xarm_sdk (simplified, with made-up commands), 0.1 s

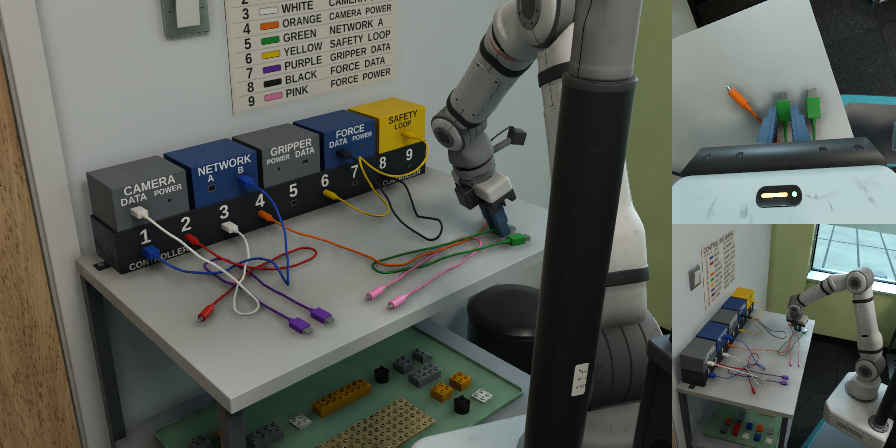R 522 -120 17, 6 -42 -90, -99 -13 0, 17. Camera -541 491 574, 87 -26 -42, -29 -96 -2
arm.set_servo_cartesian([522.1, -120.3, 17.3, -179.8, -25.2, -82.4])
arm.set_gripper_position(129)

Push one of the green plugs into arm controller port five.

arm.set_servo_cartesian([526.8, -111.5, 44.1, -179.8, -25.2, -80.9])
arm.set_gripper_position(0)
